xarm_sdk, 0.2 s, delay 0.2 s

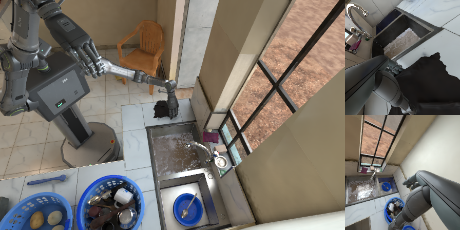R 591 -20 1659, 0 0 -100, 100 0 0, 114, tips 18 -13 147, 25 124 148, 5 125 149, -15 125 145, -33 123 122. L 652 532 827, -10 12 -99, -75 64 15, 109, tips 18 8 148, 25 -120 149, 5 -118 149, -15 -121 145, -32 -116 126. Camera 1111 -316 2103, -26 52 -81, 83 55 8
right.set_servo_cartesian([591.2, -19.5, 1658.8, -179.9, 0.1, 90.0])
right.set_gripper_position(850)
right.move_thumb(17.7, -12.7, 147.0)
right.move_index(25.1, 124.1, 148.4)
right.move_middle(4.7, 124.6, 149.1)
right.move_ring(-14.9, 125.1, 144.7)
right.move_little(-33.4, 123.0, 122.4)
left.set_servo_cartesian([651.9, 532.3, 826.6, 171.1, 1.3, -130.9])
left.set_gripper_position(813)
left.move_thumb(17.7, 8.4, 148.2)
left.move_index(25.0, -119.6, 149.3)
left.move_middle(5.0, -117.8, 148.8)
left.move_ring(-14.8, -120.7, 144.7)
left.move_little(-32.4, -115.5, 126.1)

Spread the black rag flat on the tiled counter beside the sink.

right.set_servo_cartesian([591.5, -19.4, 1658.7, -179.9, 0.1, 90.0])
left.set_servo_cartesian([651.4, 519.5, 821.5, 169.1, 0.7, -117.6])
left.set_gripper_position(833)
left.move_thumb(17.7, 8.4, 148.3)
left.move_index(25.0, -119.5, 148.8)
left.move_middle(5.1, -122.4, 149.8)
left.move_ring(-14.8, -120.9, 144.2)
left.move_little(-33.4, -119.3, 123.8)
